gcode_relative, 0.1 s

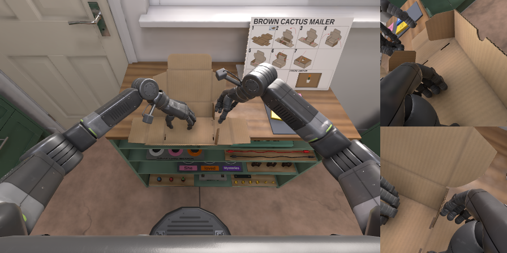R 481 -113 871, -32 33 -89, 94 -1 -34, 60, tips 15 9 124, 21 84 125, 4 84 125, -12 85 122, -27 86 110. L 470 40 807, 1 0 -100, 1 100 0, 57, tips 15 -11 124, 21 -82 125, 4 -84 125, -13 -85 122, -28 -87 109. Base. Head 0 55. Camera 72 -1 1400, 56 0 -83, 0 -100 0

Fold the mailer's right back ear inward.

T1 G91 G1 X1.2 Y5.1 Z-0.8 A-1.3 B-1.0 C0.5 S59.4
T2 G91 G1 X0.0 Y0.0 Z0.0 A0.0 B0.0 C0.0 S57.7
